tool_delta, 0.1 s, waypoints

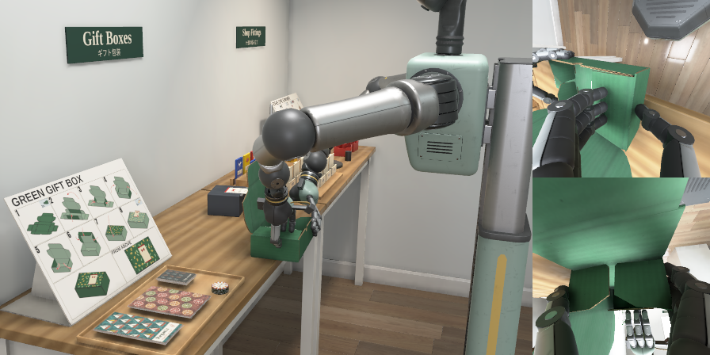R 93 592 1709, -30 70 -64, 91 1 -42, 126, tips 0 -84 140, 23 64 146, 0 69 148, -23 69 148. L 49 558 1524, 10 86 50, -24 51 -83, 38, tips 0 29 144, 23 -28 146, 0 -27 147, -23 -28 147. Base. Camera 1408, 0 25 97, 100 -2 0

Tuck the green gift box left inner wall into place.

R499500500500500501494t500515507i500486502m500496501r500496501 L502504506492503500495t500496499i500503499m500501500r500502499 B501500500
